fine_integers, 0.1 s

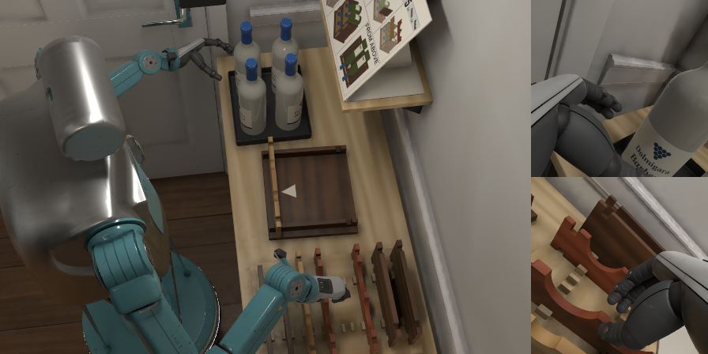R 447 -342 104, 2 0 -100, 96 -26 2, 23, tips 15 28 125, 24 66 125, 7 65 125. L 453 396 122, 72 -57 -41, -62 -78 0, 87, tips 15 4 124, 21 -98 126, 4 -98 125. Base. Camera 130 -742 1671, 17 43 -89, 93 -37 0
44662,-34220,10353,24897,18982,205,2288,1531,2762,12460,2354,6562,12509,677,6538,12510,45320,39574,12156,22399,-7791,14549,8702,1523,428,12408,2110,-9765,12562,416,-9784,12525,0,0,0

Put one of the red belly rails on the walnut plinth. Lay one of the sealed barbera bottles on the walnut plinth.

44666,-34150,10065,24894,18975,210,2321,1462,2710,12461,2352,6515,12515,675,6544,12507,45615,39361,12156,22399,-7790,14549,8717,1534,410,12490,2105,-9783,12558,416,-9730,12525,2,6,0
